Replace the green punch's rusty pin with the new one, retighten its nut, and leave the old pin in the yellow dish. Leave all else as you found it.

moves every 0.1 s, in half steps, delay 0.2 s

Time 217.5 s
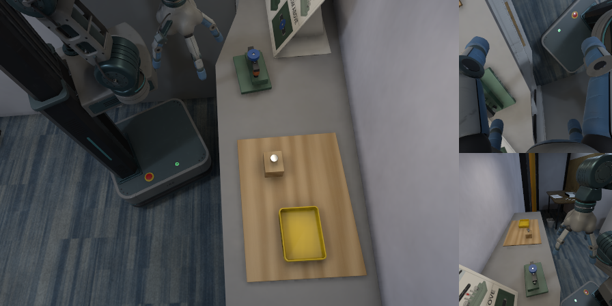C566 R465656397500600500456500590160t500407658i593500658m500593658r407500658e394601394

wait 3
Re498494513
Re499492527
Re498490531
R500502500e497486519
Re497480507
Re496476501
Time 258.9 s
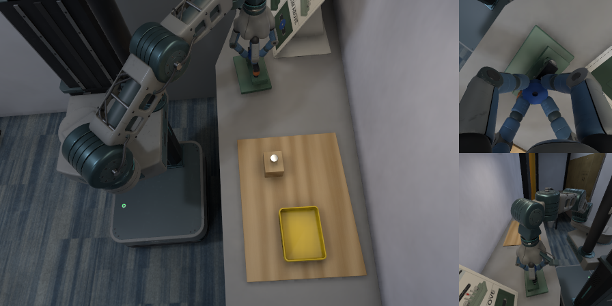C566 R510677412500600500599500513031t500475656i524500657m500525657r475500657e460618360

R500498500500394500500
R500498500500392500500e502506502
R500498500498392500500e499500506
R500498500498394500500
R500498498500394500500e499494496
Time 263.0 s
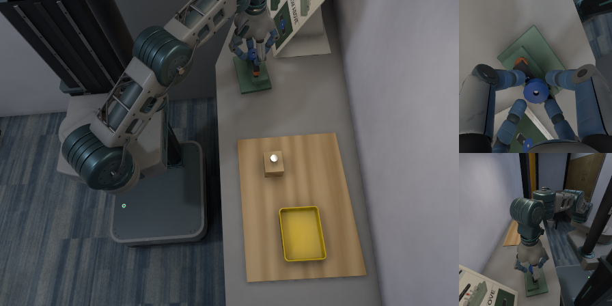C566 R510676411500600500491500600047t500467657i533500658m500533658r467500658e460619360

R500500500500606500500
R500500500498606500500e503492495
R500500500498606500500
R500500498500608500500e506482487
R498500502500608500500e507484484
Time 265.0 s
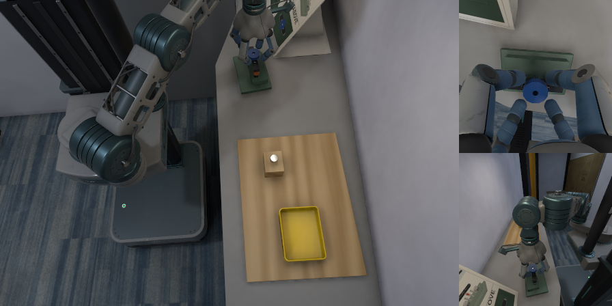C566 R510676411500600501441501419047t500467658i533500658m500533658r467500658e460620370

R498500500498536500500
hold
R500500500500502500500
R500500498
hold
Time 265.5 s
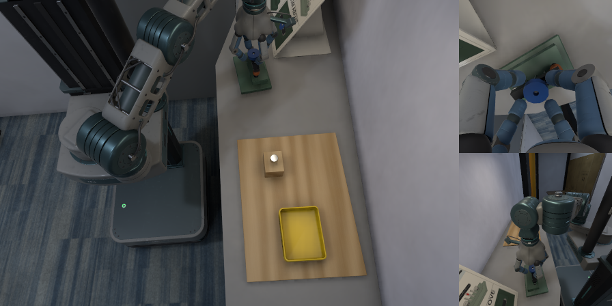C566 R510676412500600500409500458047t500467658i533500658m500533658r467500658e461620373

hold
Rt500505500i495500500m500495500r505500500
hold
Rt500505500i495500500m500495500r505500500
Rt500505500i495500500m500495500r505500500
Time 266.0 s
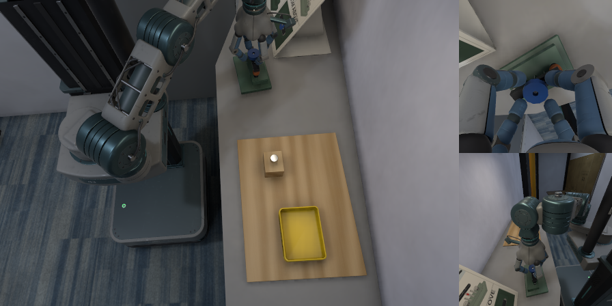C566 R510676411500600500409500458042t500470658i531500658m500531658r469500658e461620373

Rt500505500i495500500m500495500r505500500
Rt500501500i495500500m500495500r505500500
Rt500503498i496500498m500496498r504500498
Rt500508496i489500495m500489495r511500495
Rt500513494i482500491m500483491r517500491
Ri481500491m500482491r519500491
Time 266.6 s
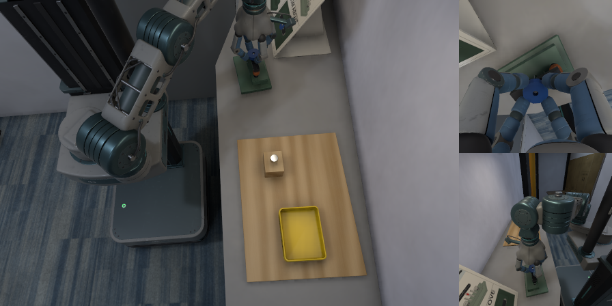C566 R510676411500600500409500458033t500474658i526500658m500526658r474500658e461620373

R500498500500488500500
R500498500500466500500r518500492
R500498500500438500500
R500498500500412500500
R500498500500398500500
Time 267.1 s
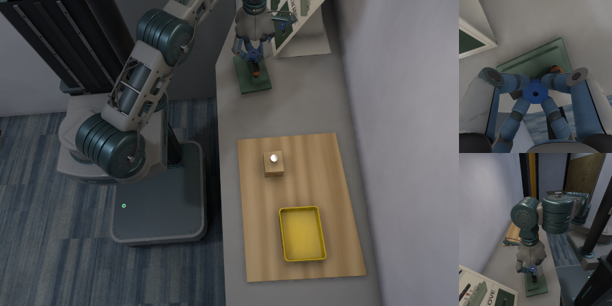C566 R510676412500600500417500444030t500475657i525500657m500525657r475500657e461620372

R500498500500394500500
R500498500502392500500
R500498500502392500500
R500498500502394500500
R500498500500394502500
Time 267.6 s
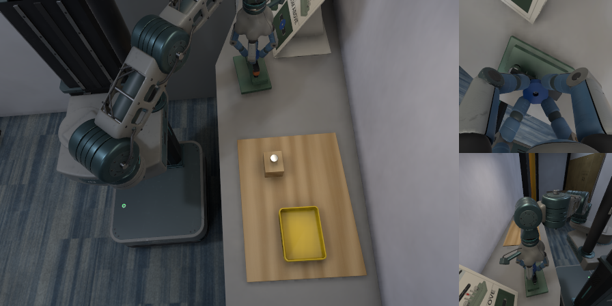C566 R510676412500600499497499400030t500475657i525500657m500525657r475500657e460619367

R500498500500392502500
R500498500502392500500
R500498500502394500500
R500498500500394500500
R500498500500394502500
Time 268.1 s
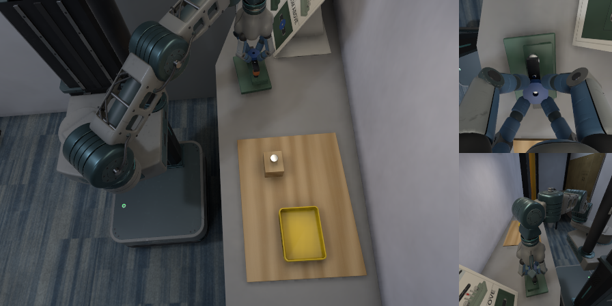C566 R510676411501600500582499442030t500476657i525500657m500525657r475500657e459619362

R500498500500394502500
R500500500500394500500e503474495
R500500500500392500500
R500498500500392500500
R500498500500394500500
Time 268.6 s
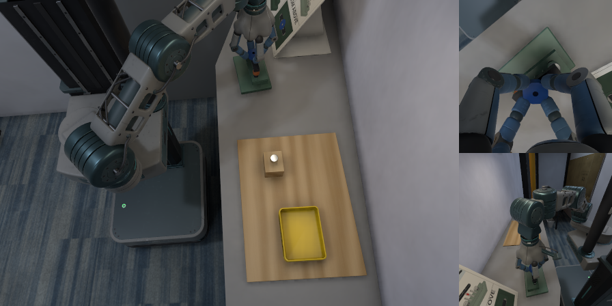C566 R510676411500600500594500535030t500476657i525500657m500525657r475500657e461616359

R500500500500394500500
R500500500500392500500
R500500500500392500500
R500500500500394500500
R500500500500394500500
